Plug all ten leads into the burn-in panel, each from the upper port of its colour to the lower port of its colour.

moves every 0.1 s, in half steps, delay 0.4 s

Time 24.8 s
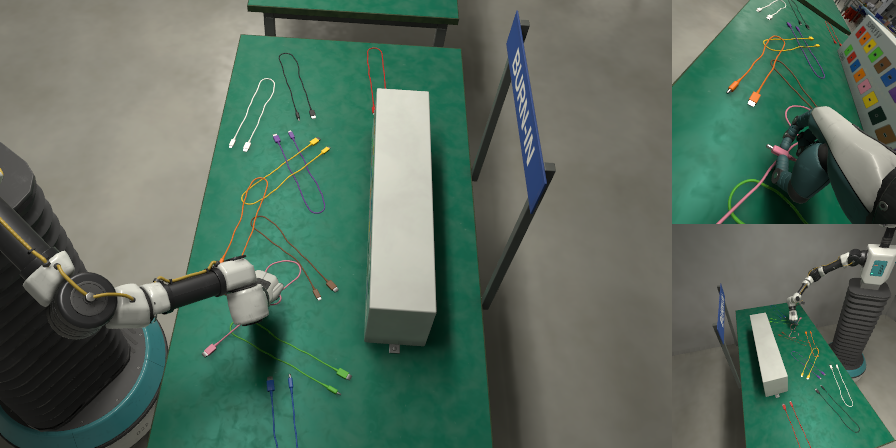C555 R460824422487599504533500594001t518534606i520554609m507545563r490543556l478541551e397735371

R506496502500542500500t501504497i501490493
R506496502500536500500i501491494
R502496504500522500500t501503497i501491494
hold
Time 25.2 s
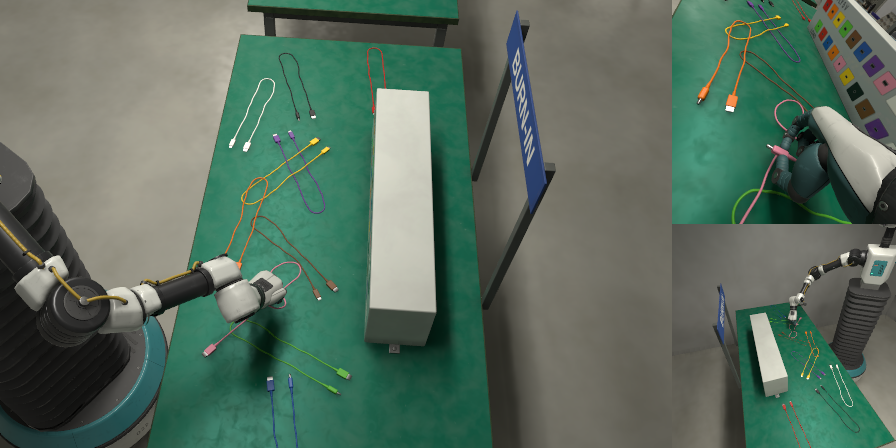C555 R462824423489599507558501582001t518534606i520554609m507545563r490543556l478541551e394733368

hold
hold
R502496500500516500500
R504496500500532500500
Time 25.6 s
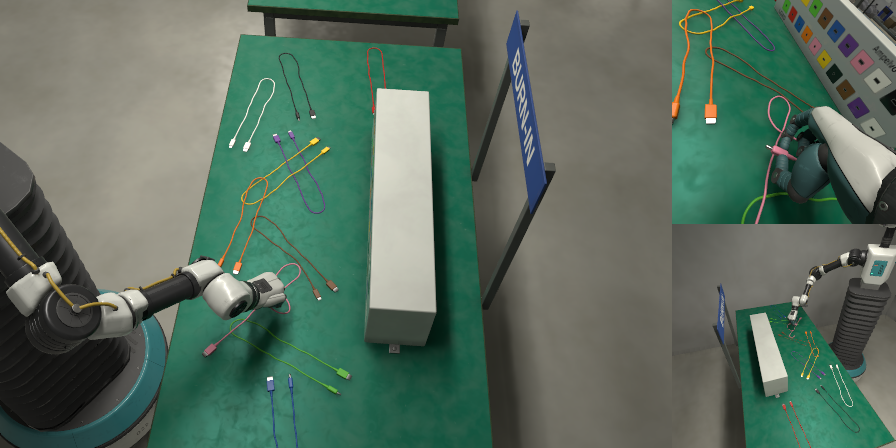C555 R464824423491599510574500567000t518534606i521554608m507545563r490543556l478541551e391735366

R504496502498540498500
R502496502498540498500
R502494502500540498500t499504497i502490494
R502496500500540500500t499503497i502491494
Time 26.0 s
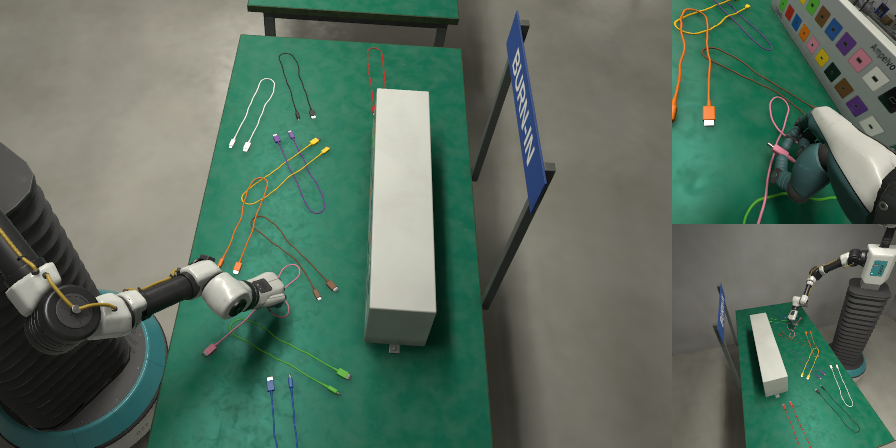C555 R464824423491599510578500563001t519534606i519554608m507545562r490543556l478541551e390736365

R502496500500542500500
R504496500500542500500
R502496498500540498500
R500496498500540498500
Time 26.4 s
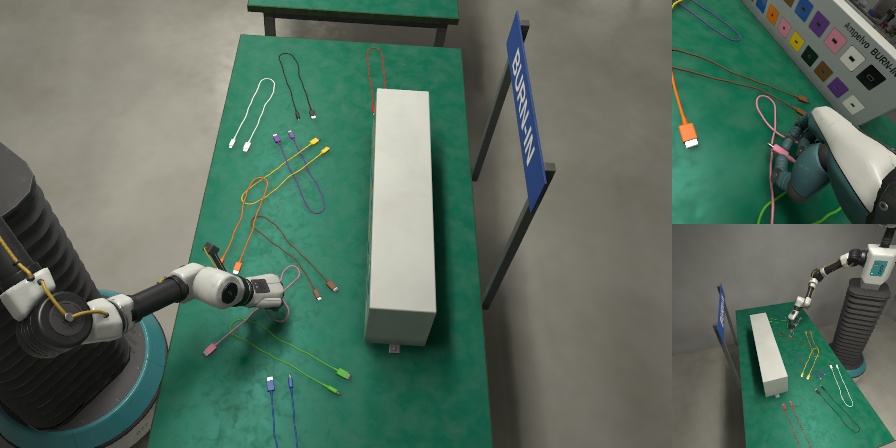C555 R465823423495599512592500539001t519534606i519554608m507545562r490543556l478541551e385741366

R498496498500540500500
R498494498500540500500
R498496496498540500500
R496498496498540500500
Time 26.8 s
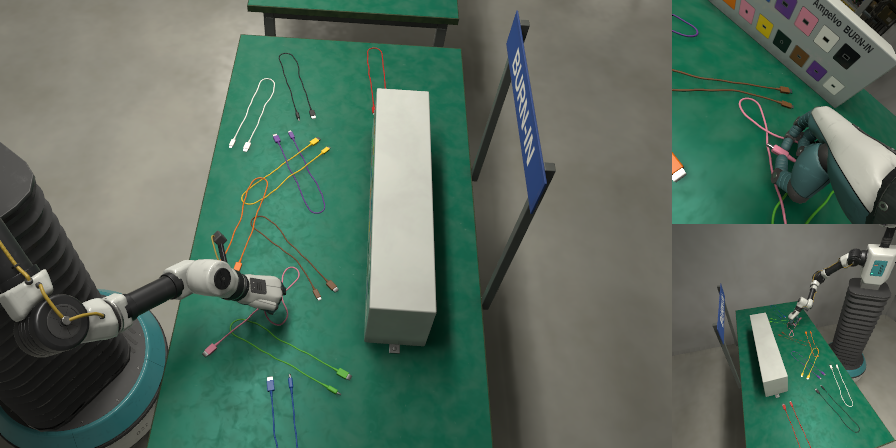C555 R466823423499599513599500512001t519534606i519554608m507545562r490543556l478541551e382746367

R496496496500540500500
R496496496500540500500
R494496494498540500500
R492498494498540500500
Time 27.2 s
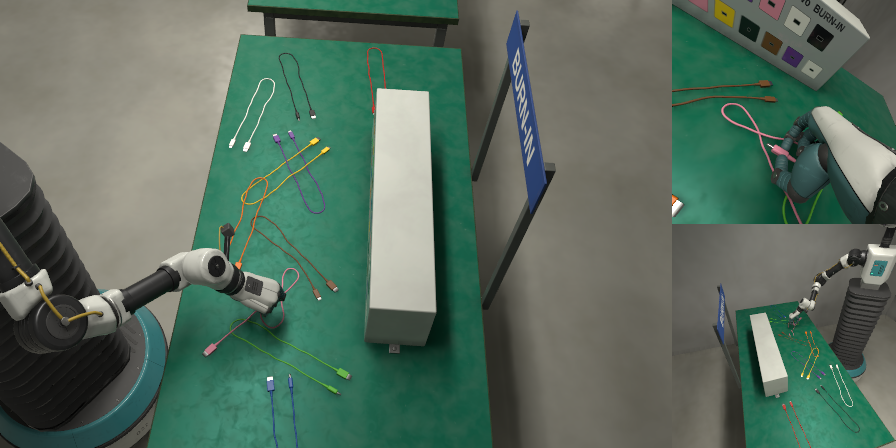C555 R466823422502599513599500487001t519534606i519554608m507545562r490543556l478541551e380751371

R491496491500540500500
R491496489500540500500
R489496487500540500500
R487496487498540500500
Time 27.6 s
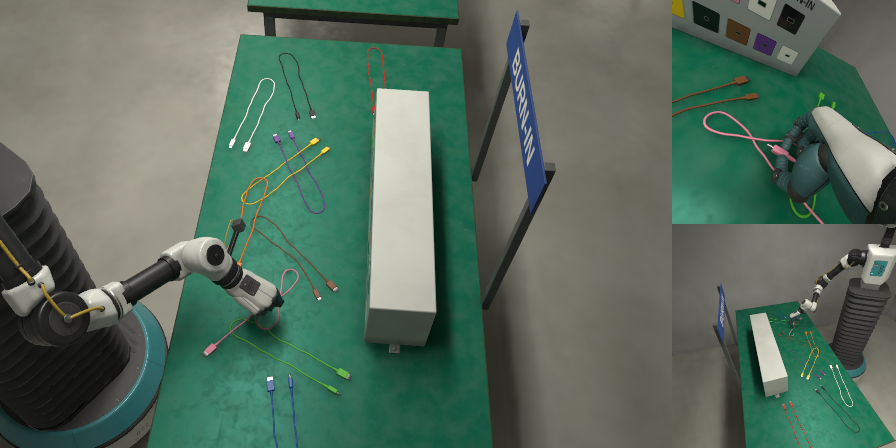C555 R466823420506599512590500456001t519534606i519554608m507545562r490543556l478541551e378756376

R483494487498540500500
R481496485500540500500
R479496481500538500500
R477496479500538502500
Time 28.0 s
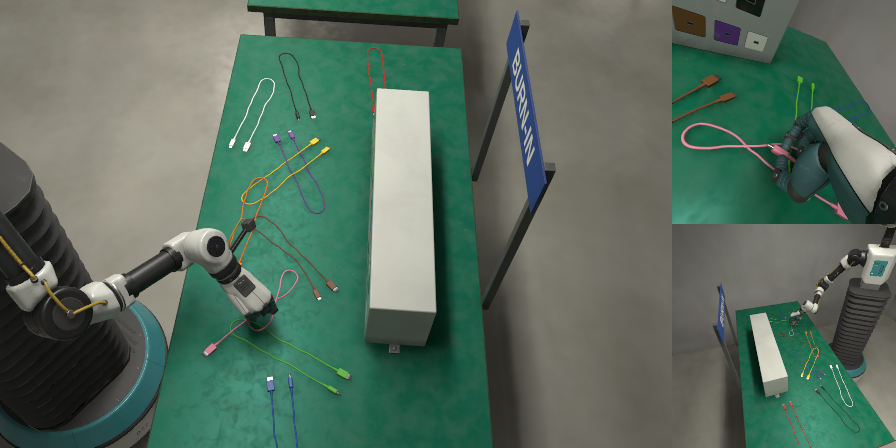C555 R464823418509599510574500433001t519534606i519554608m507545562r490543556l478541551e377759381

R475496478498540502500
R473496476498540500500
R473496476500540500500
R473496476500540500500
